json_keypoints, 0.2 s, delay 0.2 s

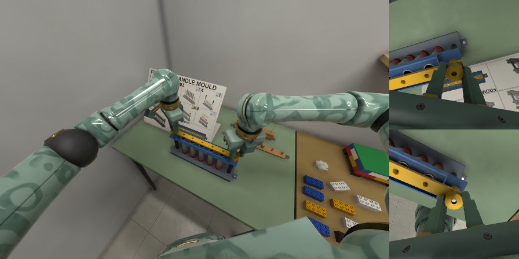R 354 -218 968, 0 -1 -100, -1 -100 1, 26. L 532 -8 966, 0 1 -100, 94 35 0, 26. Base. Camera 141 -16 1378, 66 -14 -74, -21 -98 0
{"right": {"points": [354.1, -216.7, 1087.6, 354.4, -195.0, 967.3, 353.8, -241.2, 967.8]}, "left": {"points": [531.8, -8.7, 1086.1, 553.2, 0.4, 966.1, 510.0, -15.8, 966.1]}, "base": [0.0, 0.0, 0.000]}

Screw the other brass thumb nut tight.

{"right": {"points": [354.5, -215.8, 1088.1, 348.9, -188.7, 967.5, 360.2, -247.8, 968.7]}, "left": {"points": [531.7, -8.5, 1084.6, 556.5, 8.7, 964.6, 505.8, -23.8, 964.5]}, "base": [0.0, 0.0, -0.001]}
